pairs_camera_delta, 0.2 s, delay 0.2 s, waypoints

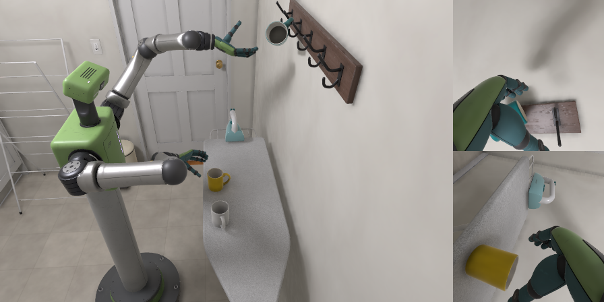R -121 79 1491, 86 48 20, 16 -60 78, 96, tips 15 -12 123, 21 106 124, 4 106 125, -13 107 122, -28 104 102. L 81 -460 1236, 83 -56 0, -55 -81 -23, 96, tips 15 12 123, 21 -105 124, 4 -106 125, -13 -107 121, -28 -104 102. Camera 1983, -1 -79 -62

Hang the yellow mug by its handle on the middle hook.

R: position x=+4 y=+3 z=+2 rotation rx=+0.0 ry=+0.1 rz=+0.1 ring ring_x=+0 ring_y=+0 ring_z=+0 | L: position x=+0 y=+0 z=-1 rotation rx=-0.4 ry=-0.3 rz=-0.5 thumb thumb_x=+0 thumb_y=-1 thumb_z=+1 index index_x=+0 index_y=+0 index_z=+0 middle middle_x=+0 middle_y=+1 middle_z=+0 ring ring_x=+0 ring_y=+1 ring_z=+0 little little_x=+0 little_y=+1 little_z=+1
